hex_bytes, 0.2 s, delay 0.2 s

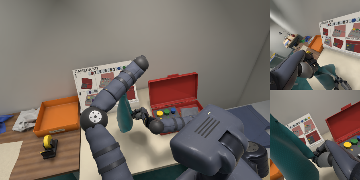R -75 782 698, -83 47 29, 33 0 94, 0, tips 13 43 124, 21 51 126, 2 47 126, -13 47 122, -28 49 109. L -105 594 693, -3 100 0, 95 3 -32, 0, tips 15 -47 121, 22 -58 126, 3 -55 125, -13 -52 122, -28 -53 109. Base. Camera 977, -4 64 76, 100 7 0

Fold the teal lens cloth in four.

7F87D5786814769790FFF8008008008008008008008008008008008008008008007907FC7F380680A962FFF800800800800800800800800800800800800800800800800800800
